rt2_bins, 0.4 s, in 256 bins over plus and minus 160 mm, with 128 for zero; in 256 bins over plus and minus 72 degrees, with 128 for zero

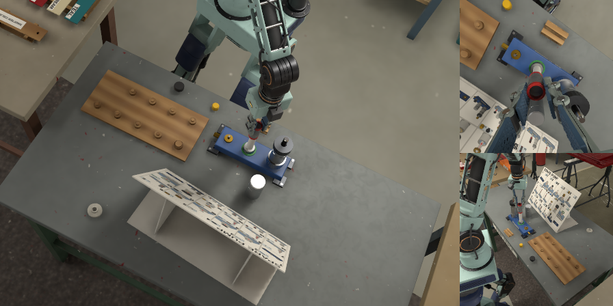R 319 309 188, 0 -1 -100, -89 45 -1, 26. Base. Camera 978 559 1495, -38 -18 -91, -64 75 12

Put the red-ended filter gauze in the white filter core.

0 129 128 120 128 128 128 222 128 128 128
